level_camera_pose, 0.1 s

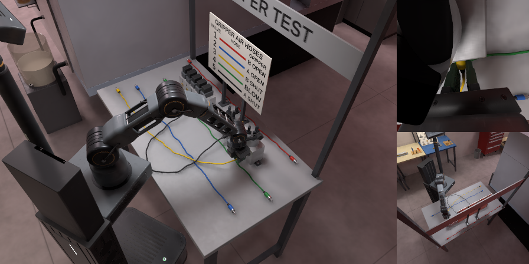R 175 1170 894, 14 99 10, 54 1 -84, 16. Base. Camera 1227, 0 75 67, 100 0 0
R544793473514599510554501416016 B500500500

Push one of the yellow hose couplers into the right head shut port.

R547792476515598510554500416000
